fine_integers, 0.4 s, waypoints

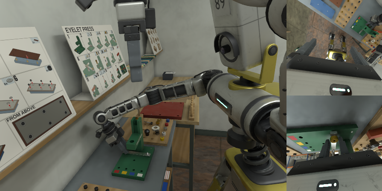R 469 -227 866, -50 5 -87, -10 -99 0, 28. L 376 146 1347, 0 0 -100, 0 -100 0, 110. Base. Camera 369 531 1429, -1 -94 -35, -100 4 -8
46935,-22719,86640,-30095,1566,8035,2826,37612,14642,134720,-31414,-9,-12,11000,0,0,0

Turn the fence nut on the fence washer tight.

46515,-23261,86680,-30018,1591,8081,2797,37613,14722,134715,-31421,-12,-17,11000,2,4,0
